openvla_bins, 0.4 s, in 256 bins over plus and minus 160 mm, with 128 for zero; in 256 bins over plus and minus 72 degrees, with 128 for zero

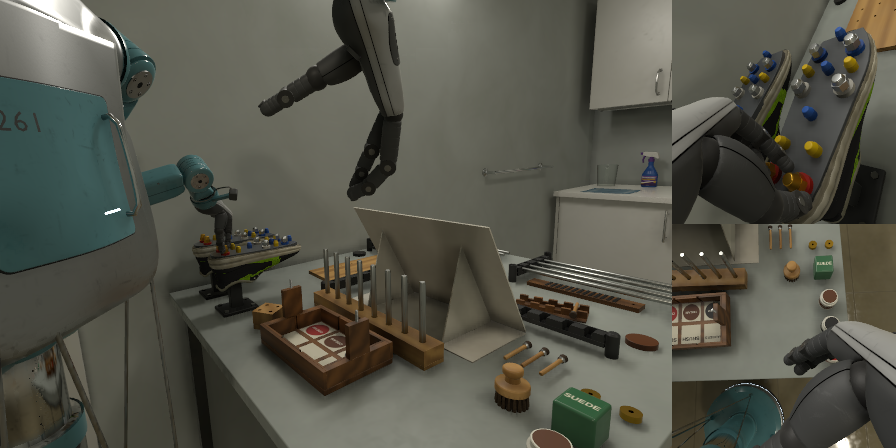R -20 -79 385, -66 61 44, 74 63 22, 96, tips 15 -12 123, 21 106 124, 4 106 125. L -292 58 1000, 5 98 18, -3 18 -98, 12, tips 15 -28 125, 15 -66 125, 6 -44 74. Base. Camera 416, -4 -98 -18

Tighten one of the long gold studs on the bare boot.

128 128 128 128 128 128 255 128 128 128 128 128 128 128 128 128 128 130 129 127 94 121 31 128 128 128 128 128 128 128 128 128 128 128 128
